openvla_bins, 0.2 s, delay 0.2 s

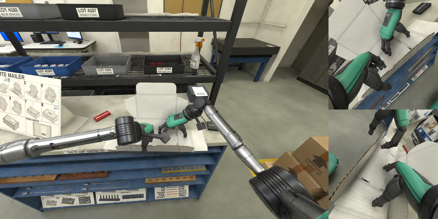R 42 129 632, -4 76 65, -100 -5 -1, 96, tips 15 -14 121, 24 106 124, 6 107 125, -10 40 66, -22 39 60. L -68 144 537, -1 77 63, -20 62 -76, 50, tips 15 -4 125, 21 -69 126, 4 -70 125, -12 -70 122, -27 -84 111. Base. Head -8 36. Camera 710, 1 -78 -63

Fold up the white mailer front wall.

128 128 128 128 128 128 241 128 128 128 128 128 128 128 128 128 128 128 128 128 128 128 128 128 129 128 128 128 98 128 126 128 128 131 128 128 131 128 128 131 128 128 128 128 128 128 128 128 128
